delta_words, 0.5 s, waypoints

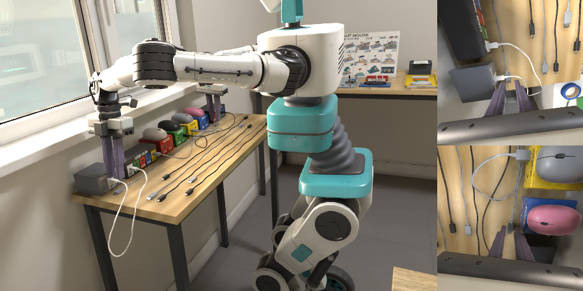R -53 433 1487, 1 99 14, -85 -7 52, 22. L -333 406 909, -6 99 -11, 89 0 -46, 25. Base. Camera 471, -3 36 93, 100 9 0

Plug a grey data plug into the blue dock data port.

R left 1 down 22 tipaway 0 L right 0 cw 1 B500500500
